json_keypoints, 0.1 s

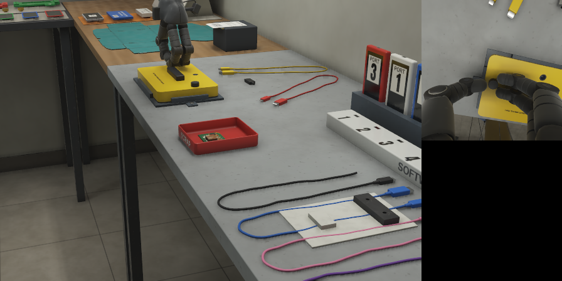R 672 -443 889, -1 0 -100, -59 -81 1, 17, tips 0 -20 159, 15 19 160, -15 19 160. Base. Camera -637 -1195 1278, 83 41 -37, 44 -90 -1
{"arm": {"points": [672.9, -442.6, 1008.6, 682.4, -427.9, 888.5, 660.8, -457.5, 888.8], "thumb": [0.0, -20.3, 158.6], "index": [15.2, 18.9, 160.4], "middle": [-15.2, 18.7, 160.1]}, "base": [0.0, 0.0, 0.000]}

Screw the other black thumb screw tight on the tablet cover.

{"arm": {"points": [671.4, -441.7, 1009.1, 674.3, -423.2, 889.1, 667.2, -459.5, 889.0], "index": [15.2, 19.5, 159.6], "middle": [-15.2, 19.5, 160.1]}}
